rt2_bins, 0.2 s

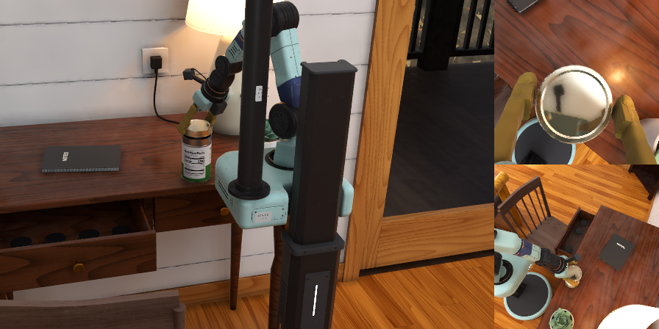R 357 146 288, 47 23 -86, 44 -90 0, 84. Camera -1291 583 991, 85 -30 -43, -31 -95 5

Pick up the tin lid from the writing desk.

0 127 128 123 128 128 128 64
